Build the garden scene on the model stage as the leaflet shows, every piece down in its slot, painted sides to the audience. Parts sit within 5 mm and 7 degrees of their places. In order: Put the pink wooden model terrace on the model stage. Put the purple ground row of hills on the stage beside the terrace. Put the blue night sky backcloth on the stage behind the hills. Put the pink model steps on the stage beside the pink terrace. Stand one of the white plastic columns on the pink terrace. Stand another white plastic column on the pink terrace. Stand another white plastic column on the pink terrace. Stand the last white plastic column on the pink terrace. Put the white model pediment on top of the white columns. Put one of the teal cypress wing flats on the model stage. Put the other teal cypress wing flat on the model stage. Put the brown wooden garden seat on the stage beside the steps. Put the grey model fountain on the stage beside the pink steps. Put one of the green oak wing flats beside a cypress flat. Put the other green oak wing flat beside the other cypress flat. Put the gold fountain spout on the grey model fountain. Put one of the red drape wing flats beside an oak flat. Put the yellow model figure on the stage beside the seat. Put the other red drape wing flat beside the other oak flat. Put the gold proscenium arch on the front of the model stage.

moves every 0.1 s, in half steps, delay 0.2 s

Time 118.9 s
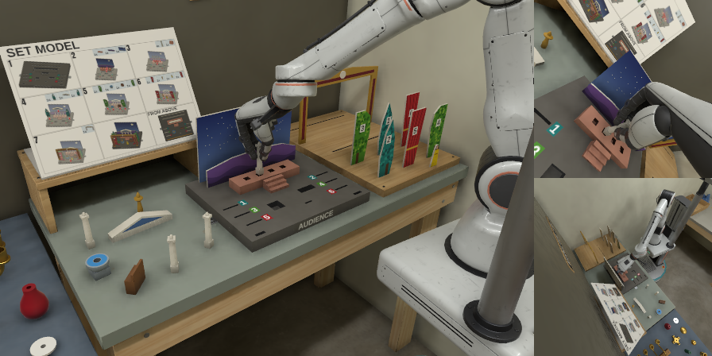C529 R497632522511596526432488573002t521554676i534577679m509577678r486561579l469559572e593516445

hold
R503502501
R503502501
R504502500
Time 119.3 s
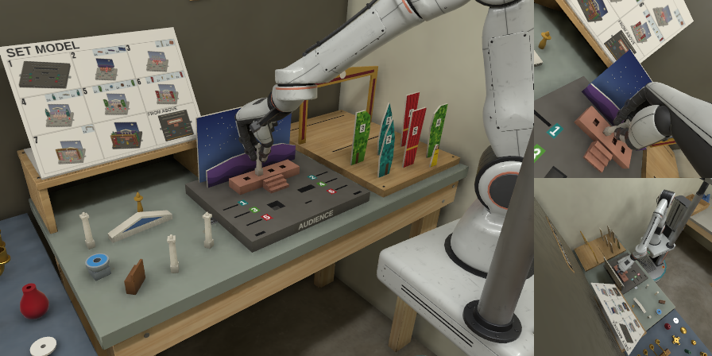C529 R497632522511596527433487573002t521554676i534577679m509577678r486561579l469559572e592516445

R504502498
R502504499
R502508499
R503508501
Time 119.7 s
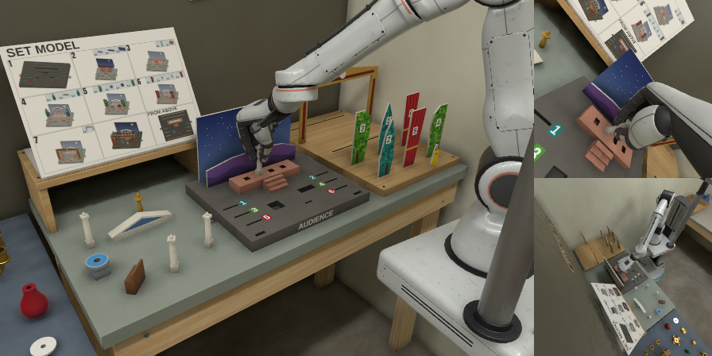C529 R497633522511596527433487573002t521554676i534577679m509577678r486561579l469559572e592516445

R503508501
R503506501
R504504498
R504502498
